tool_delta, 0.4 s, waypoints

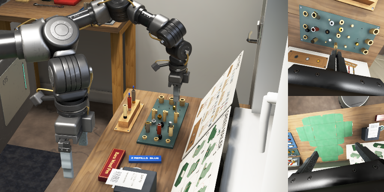R -150 640 836, 0 100 0, 14 0 99, 110. L 130 900 1545, 0 100 -1, 26 1 97, 5. Base. Camera 1022, 0 50 87, 100 -1 0

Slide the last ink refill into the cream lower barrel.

R500500500 L522492433500500500495 B500500500
